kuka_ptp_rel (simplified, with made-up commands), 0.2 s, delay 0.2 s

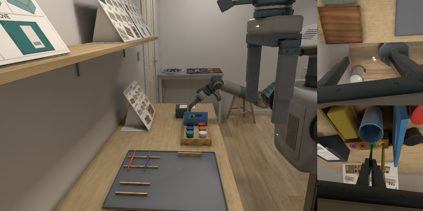R joints 138 117 -120 129 -125 80 -141, 437 -657 128, 63 -30 -72, 44 90 0, 8. L joints 164 55 -122 99 134 -115 42, 395 394 477, 0 0 -100, 0 -100 0, 128. Torso joints 605. Base. Camera 594 861 627, 3 -95 -30, -100 -2 -4

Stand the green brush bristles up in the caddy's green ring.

R: PTP_REL {A1 -0.11, A2 0.09, A3 0.04, A4 0.02, A5 -0.02, A6 -0.08, A7 -0.05}
R: GRIP(0.3)
